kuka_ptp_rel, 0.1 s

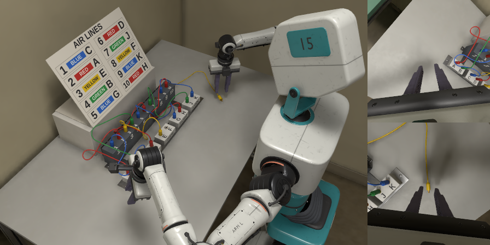R joints 108 61 -111 103 -87 84 -88, 460 -341 64, 4 -5 -100, -78 -63 1, 35. L joints 131 79 -117 118 -90 82 -96, 448 376 157, 34 0 -94, 67 -70 25, 36. Torso joints 305. Base. Camera -19 857 1173, 34 -60 -72, -87 -50 1

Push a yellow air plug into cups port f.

R: PTP_REL {A1 -2.45, A2 -1.56, A3 1.22, A4 -8.90, A5 7.05, A6 2.67, A7 -7.36}
R: GRIP(39.1)
